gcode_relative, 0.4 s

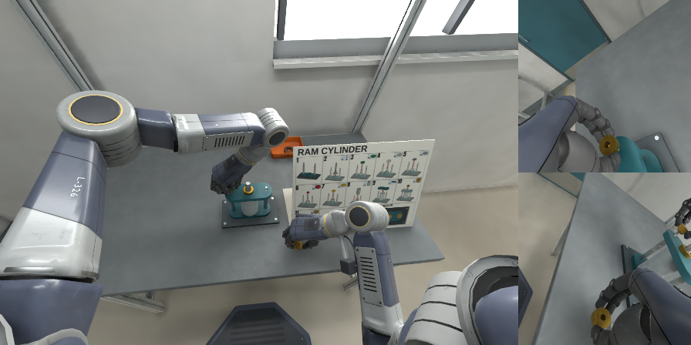R 315 -144 52, 0 0 -100, 33 94 0, 20, tips 15 29 124, 24 64 125, 6 64 125, -10 43 56, -22 42 51. L 464 52 164, 0 0 -100, 18 -98 0, 20, tips 17 -29 124, 24 -64 126, 7 -63 125, -10 -43 56, -22 -42 51. Base. Head -5 50. Camera 110 -7 648, 64 -5 -77, -9 -100 0

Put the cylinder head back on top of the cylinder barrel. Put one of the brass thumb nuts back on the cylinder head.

T1 G91 G1 X0.0 Y0.0 Z0.0 A0.0 B0.0 C0.0 S5.4
T2 G91 G1 X0.5 Y0.5 Z-8.9 A0.0 B0.0 C0.0 S4.9
T2 M100 (thumb) -0.9 0.9 0.0
T2 M100 (index) -0.7 1.3 0.3
